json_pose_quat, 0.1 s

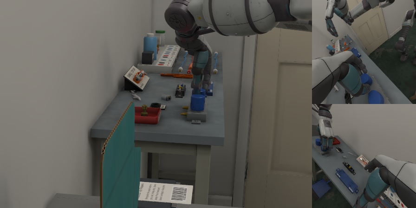R 593 -279 201, 0 0 -100, 100 0 0, 119, tips 21 -14 152, 30 130 154, 6 130 155. L 752 35 73, 0 2 -100, 45 89 2, 39, tips 22 -28 153, 34 -87 155, 9 -87 154. Base. Camera 1140 1418 418, -18 -95 -27, -98 18 3
{"right": {"position": [0.593, -0.279, 0.201], "rotation": [0.000, -0.707, -0.707, -0.001], "gripper": 0.119, "thumb": [0.021, -0.014, 0.152], "index": [0.030, 0.130, 0.154], "middle": [0.006, 0.130, 0.155]}, "left": {"position": [0.752, 0.035, 0.073], "rotation": [0.005, -0.234, -0.972, -0.011], "gripper": 0.039, "thumb": [0.022, -0.028, 0.153], "index": [0.034, -0.087, 0.155], "middle": [0.009, -0.087, 0.154]}, "base": [0.000, 0.000, 0.000]}

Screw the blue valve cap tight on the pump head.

{"right": {"rotation": [0.000, -0.707, -0.707, 0.000]}, "left": {"position": [0.751, 0.035, 0.072], "rotation": [0.002, -0.009, -1.000, -0.002], "gripper": 0.038, "thumb": [0.022, -0.029, 0.153]}}
